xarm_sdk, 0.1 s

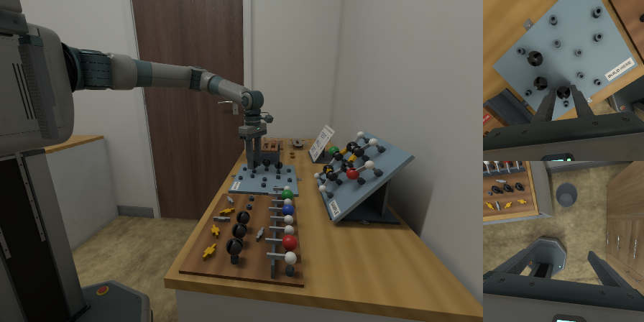R 453 -172 288, 0 0 -100, 0 -100 0, 128. L 494 574 40, 2 3 -100, -25 -97 -4, 40. Base. Camera 834 -285 337, -40 87 -29, 91 42 -2
right.set_servo_cartesian([452.8, -171.7, 288.0, 179.9, 0.1, -0.1])
right.set_gripper_position(850)
left.set_servo_cartesian([493.7, 573.8, 40.2, -177.9, -0.6, -14.7])
left.set_gripper_position(262)
base.move(0.0, 0.0, 0.0)

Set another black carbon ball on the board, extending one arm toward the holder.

right.set_servo_cartesian([452.6, -171.7, 288.1, 179.9, 0.2, -0.1])
left.set_servo_cartesian([494.5, 573.6, 57.1, -177.8, -0.6, -14.7])
base.move(0.1, 0.0, 0.0)
